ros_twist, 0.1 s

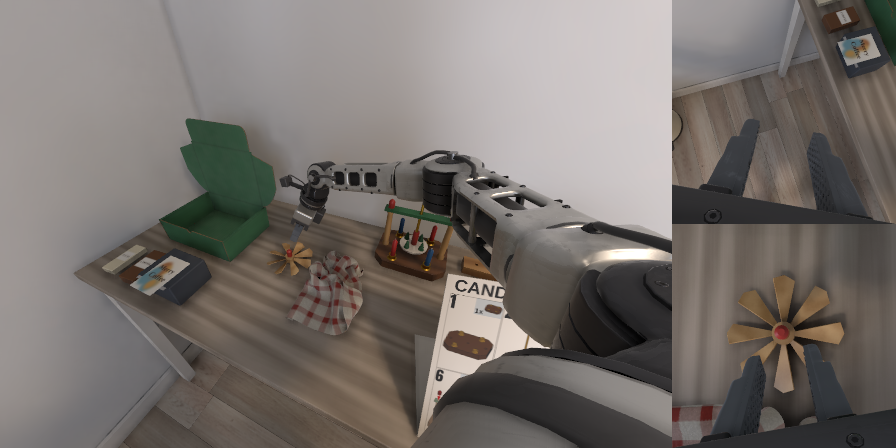R 617 -277 115, 30 28 -91, 67 -74 0, 32. L 380 279 432, 56 0 -83, 0 -100 0, 40. Base. Head -36 37. Camera 110 -51 561, 64 -47 -61, -59 -81 0

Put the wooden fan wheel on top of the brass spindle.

right_twist: {linear: {x: 0.008, y: 0.019, z: -0.125}, angular: {x: -0.01, y: -0.05, z: -0.08}}
right_gripper: {position: 0.032}
left_twist: {linear: {x: 0.000, y: 0.000, z: 0.000}, angular: {x: 0.00, y: 0.00, z: 0.00}}
left_gripper: {position: 0.040}
cmd_vel: {linear: {x: 0.000, y: 0.000}, angular: {z: 0.00}}
head: {pan: 0.00, tilt: 0.00}
